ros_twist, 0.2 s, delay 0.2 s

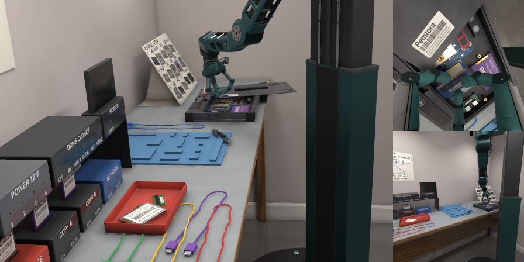R 59 -511 67, -23 15 -96, 16 98 12, 26, tips 0 -24 137, 13 7 132, -22 13 137. Base. Camera 999 1329 602, -38 -87 -31, -90 42 -6

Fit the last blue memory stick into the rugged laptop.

twist: {linear: {x: 0.000, y: 0.000, z: -0.008}, angular: {x: -0.02, y: -0.02, z: 0.04}}
gripper: {position: 0.012}
thumb: {thumb_x: 0.000, thumb_y: 0.000, thumb_z: 0.000}
index: {index_x: 0.000, index_y: 0.000, index_z: 0.000}
middle: {middle_x: 0.000, middle_y: 0.000, middle_z: 0.000}
cmd_vel: {linear: {x: 0.000, y: 0.000}, angular: {z: 0.00}}
